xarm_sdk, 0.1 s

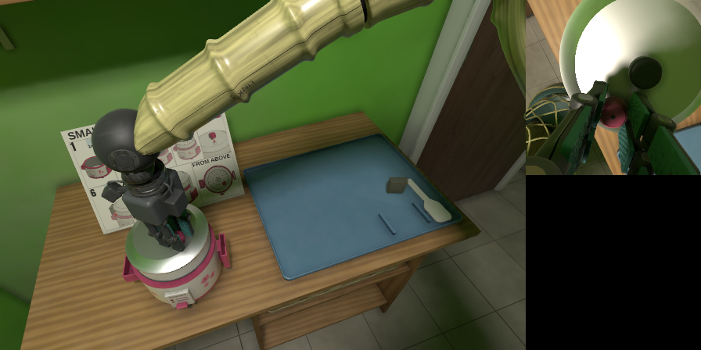R 629 194 1054, -1 1 -100, 62 -78 -1, 23. Base. Camera 267 184 1531, 61 -32 -73, -52 -85 -6
arm.set_servo_cartesian([628.9, 193.7, 1053.7, -179.4, 0.3, 38.3])
arm.set_gripper_position(178)
base.move(0.0, 0.0, 0.0)

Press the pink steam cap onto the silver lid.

arm.set_servo_cartesian([628.6, 193.3, 1047.0, -179.4, 0.3, 38.3])
arm.set_gripper_position(1)
base.move(0.1, 0.0, 0.0)
